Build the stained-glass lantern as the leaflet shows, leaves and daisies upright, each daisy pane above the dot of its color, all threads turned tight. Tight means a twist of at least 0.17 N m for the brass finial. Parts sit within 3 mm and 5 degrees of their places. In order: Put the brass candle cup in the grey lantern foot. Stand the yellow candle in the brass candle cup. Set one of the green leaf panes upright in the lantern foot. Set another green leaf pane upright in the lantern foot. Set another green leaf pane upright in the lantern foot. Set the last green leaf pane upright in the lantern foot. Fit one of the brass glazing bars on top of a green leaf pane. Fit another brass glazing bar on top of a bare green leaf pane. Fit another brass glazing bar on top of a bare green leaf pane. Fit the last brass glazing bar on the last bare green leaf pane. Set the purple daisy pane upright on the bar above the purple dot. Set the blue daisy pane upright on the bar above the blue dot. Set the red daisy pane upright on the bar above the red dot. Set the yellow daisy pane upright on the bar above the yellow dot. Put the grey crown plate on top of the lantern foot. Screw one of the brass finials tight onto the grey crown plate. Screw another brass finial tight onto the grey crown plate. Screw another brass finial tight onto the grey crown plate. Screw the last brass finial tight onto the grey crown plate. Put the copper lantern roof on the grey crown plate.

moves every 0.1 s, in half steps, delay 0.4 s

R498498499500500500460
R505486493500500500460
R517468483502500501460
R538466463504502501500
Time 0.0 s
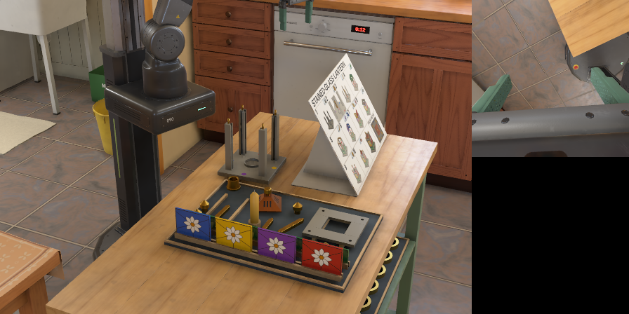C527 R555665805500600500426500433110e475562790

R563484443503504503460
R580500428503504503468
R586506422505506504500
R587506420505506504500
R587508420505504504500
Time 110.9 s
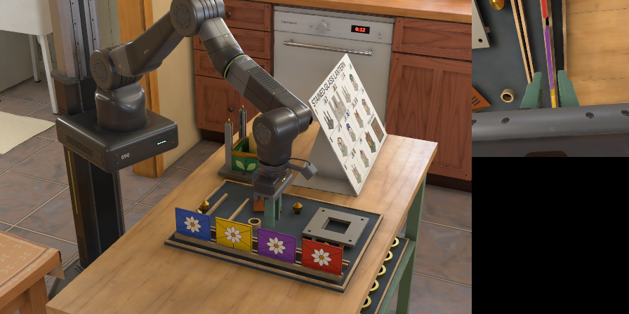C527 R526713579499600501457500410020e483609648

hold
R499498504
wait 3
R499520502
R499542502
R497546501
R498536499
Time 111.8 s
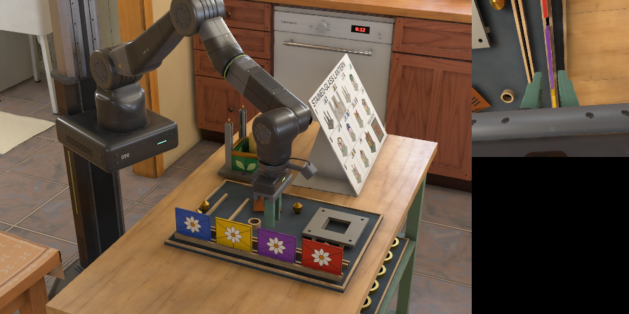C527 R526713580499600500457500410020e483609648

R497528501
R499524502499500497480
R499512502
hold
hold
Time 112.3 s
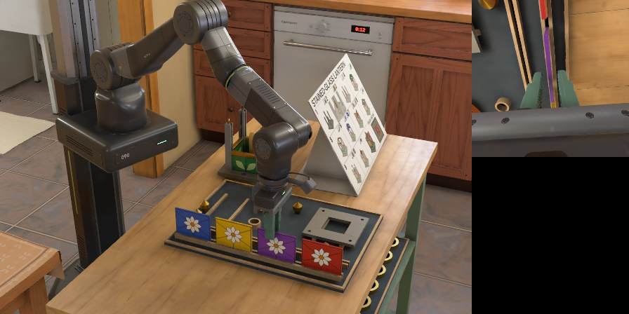C527 R526723579499600500457500410020e485613646

hold
hold
R499494502
R499474502
R499450502
R497436507
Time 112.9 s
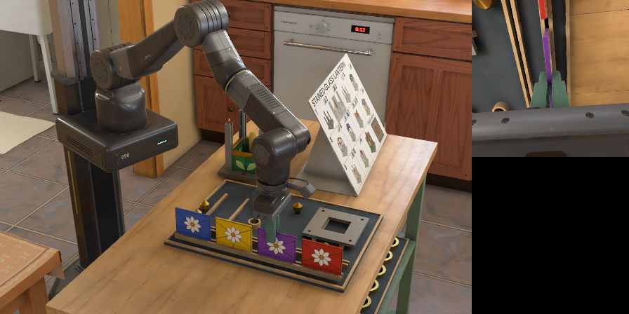C527 R526725579500600500457500410004e485615646

R495438517
R492444548500498500500
R488450581
R483454605
R481458615
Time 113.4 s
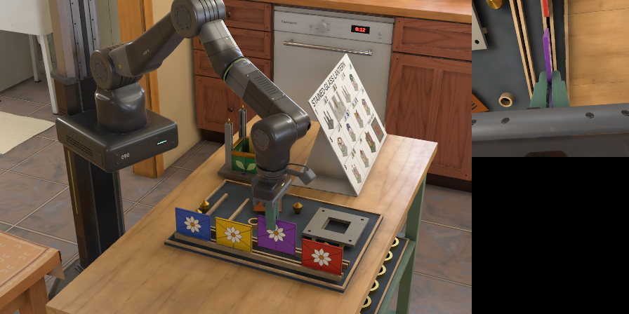C527 R525715580501600500457500410004e484610648

R479460619502498501500
R479458619
R480458617
R482458617500498500500
R481460619
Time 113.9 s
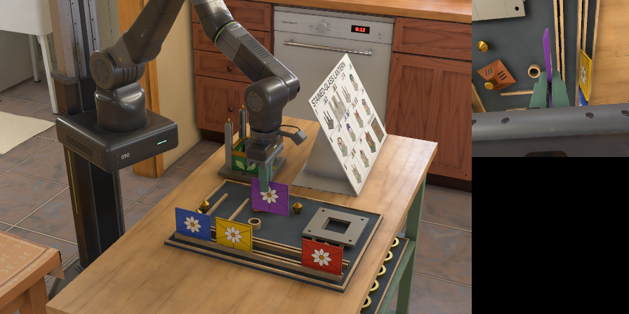C527 R522703605501600500458500409004e478591663

R479458619502498501500
R480458617502498501500
R480458617
R479460619
R479460619502498501500
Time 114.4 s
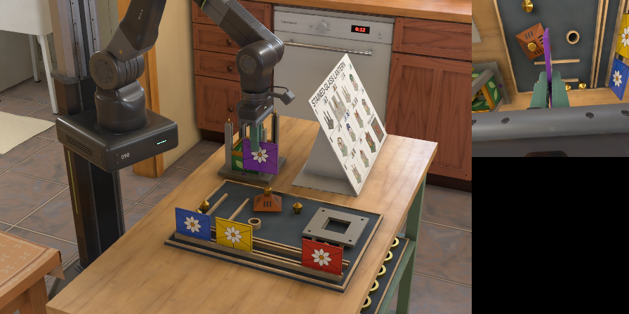C527 R517692636501600499459500409004e469574684

R480458617
R481460613500498500500
R483468599
R487480577
R493506545
